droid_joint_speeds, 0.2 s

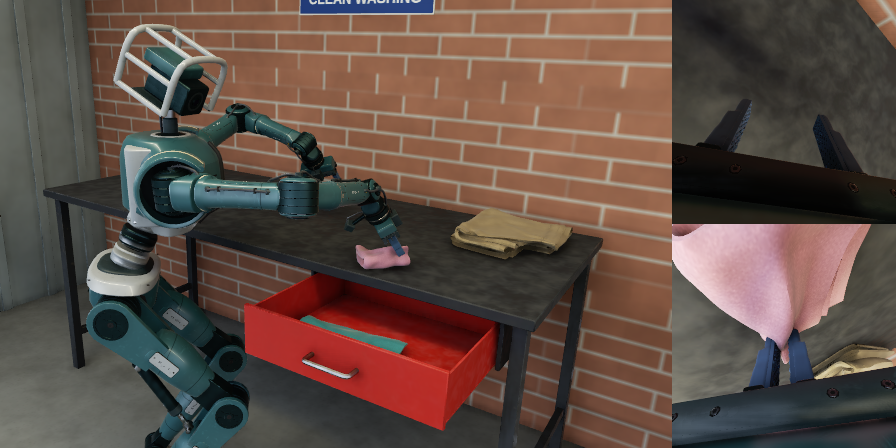R joints 95 33 -103 86 73 -53 -116, 627 -123 847, 53 19 -83, -1 98 22, 11. L joints 120 57 -121 114 -116 82 -53, 513 344 911, 47 40 -79, 86 -42 30, 70. Torso joints 270. Base. Camera 172 -1599 1377, 18 94 -29, 98 -18 3

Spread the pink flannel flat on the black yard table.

[-0.05, -0.14, 0.00, -0.43, 0.19, -0.06, -0.42, 0.94, 0.00, 0.00, 0.00, 0.00, 0.00, 0.00, 0.00, 0.37, 0.000, 0.000, 0.000, 0.00]
